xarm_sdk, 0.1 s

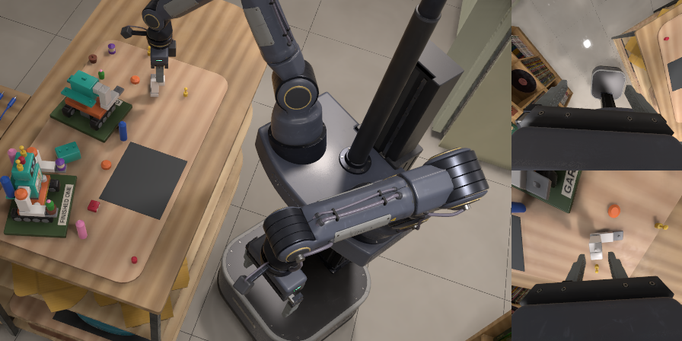R 247 -546 956, -1 0 -100, -54 -84 0, 42. L 475 198 1190, 0 0 -100, 0 -100 0, 110. Base. Camera 860 433 2237, -42 -36 -83, -79 60 13
right.set_servo_cartesian([246.6, -546.2, 955.6, 179.9, 0.3, -32.5])
right.set_gripper_position(328)
left.set_servo_cartesian([474.8, 198.3, 1189.9, -180.0, 0.1, 0.0])
left.set_gripper_position(850)
base.move(0.0, 0.0, 0.0)

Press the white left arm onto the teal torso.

right.set_servo_cartesian([246.5, -545.2, 943.8, 180.0, 0.4, -32.4])
left.set_servo_cartesian([474.9, 198.2, 1189.9, -180.0, 0.1, 0.0])
base.move(0.1, -0.1, 0.0)
